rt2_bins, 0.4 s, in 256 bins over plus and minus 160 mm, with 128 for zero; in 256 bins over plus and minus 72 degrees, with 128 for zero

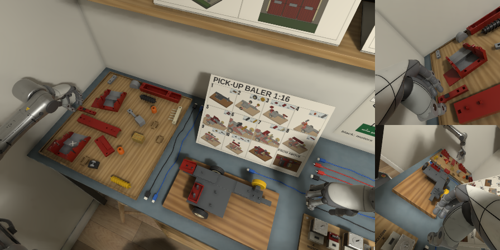R 633 -248 149, 0 1 -100, -23 97 1, 40, tips 14 23 134, 25 79 135, 6 79 135, -11 79 131. L 446 742 70, 0 0 -100, -92 -39 0, 23, tips 15 -31 134, 25 -70 135, 7 -71 136, -11 -43 71. Base. Camera 274 -42 852, 42 35 -84, 61 -79 -2

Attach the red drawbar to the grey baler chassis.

0 128 128 128 128 128 128 157 128 128 128 128 128 128 128 128 128 128 128 128 132 129 124 128 128 126 200 128 127 128 128 129 128 128 129 128 128 128 128 128 128 128
